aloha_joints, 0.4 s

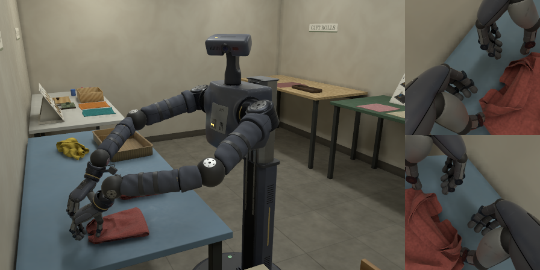R joints 76 13 -95 57 -115 41 -143, 700 -9 47, -2 10 -99, 94 35 2, 36, tips 15 22 124, 21 73 125, 4 73 125, -12 73 122, -28 75 109. L joints 66 21 -69 52 77 -48 -10, 712 112 49, -4 -9 -100, -82 57 -2, 36, tips 15 -22 124, 21 -72 125, 4 -72 125, -13 -73 122, -27 -75 109. Torso joints 693. Base. Camera 905 1227 724, -48 -83 -30, -87 50 -1
[1.155, 0.372, -1.206, 0.906, 1.350, -0.842, -0.179, 0.37, 0.015, -0.022, 0.124, 0.021, -0.072, 0.125, 0.004, -0.072, 0.125, -0.013, -0.073, 0.122, -0.027, -0.075, 0.109, 1.330, 0.227, -1.654, 1.000, -1.999, 0.707, -2.499, 0.37, 0.015, 0.022, 0.124, 0.021, 0.073, 0.125, 0.004, 0.073, 0.125, -0.012, 0.073, 0.122, -0.028, 0.075, 0.109, 0.693, 0.000, 0.000, 0.000]

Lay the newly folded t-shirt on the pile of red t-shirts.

[1.191, 0.307, -1.177, 0.768, 1.389, -0.862, -0.275, 0.41, 0.015, -0.020, 0.124, 0.021, -0.074, 0.125, 0.004, -0.074, 0.125, -0.013, -0.075, 0.122, -0.027, -0.077, 0.109, 1.342, 0.195, -1.629, 0.902, -1.921, 0.709, -2.608, 0.42, 0.015, 0.019, 0.124, 0.021, 0.075, 0.125, 0.004, 0.075, 0.125, -0.012, 0.075, 0.122, -0.028, 0.078, 0.109, 0.694, 0.000, 0.000, 0.000]
